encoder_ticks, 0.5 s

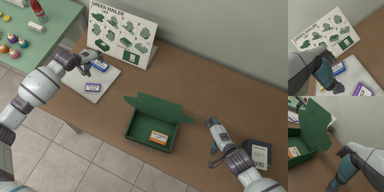R joints 55 75 -70 120 47 -36 32, 575 -295 177, 12 7 -99, 88 45 14, 119, tips 22 -14 152, 30 129 154, 6 130 155. L joints 37 48 -29 84 51 -54 5, 752 420 98, 4 -2 -100, -98 19 -4, 91, tips 22 -2 153, 30 -113 155, 6 -114 155. Torso joints 561. Base. Camera 221 -93 1260, 37 14 -92, 37 -93 0
2674,2898,1256,3415,2580,1644,2416,119,22,-14,152,30,129,154,6,130,155,2473,2589,1715,3009,2626,1439,2106,91,22,-2,153,30,-113,155,6,-114,155,561,0,0,2048

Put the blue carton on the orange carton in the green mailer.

2674,2898,1256,3415,2581,1645,2416,119,21,-14,152,30,129,154,6,130,154,2533,2554,1705,2879,2670,1470,1998,91,22,-2,153,30,-113,155,6,-114,155,561,0,0,2048
